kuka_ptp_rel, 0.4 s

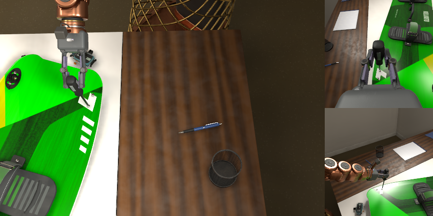R joints -31 12 18 21 57 5 82, 748 301 219, 61 60 -52, 68 -73 -3, 27. Torso joints 520. Camera 954 838 1082, -32 -33 -89, -69 72 -1

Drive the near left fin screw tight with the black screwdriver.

PTP_REL {A1 7.50, A2 3.10, A3 -3.66, A4 -3.84, A5 -3.59, A6 9.57, A7 2.33}
GRIP(1.1)
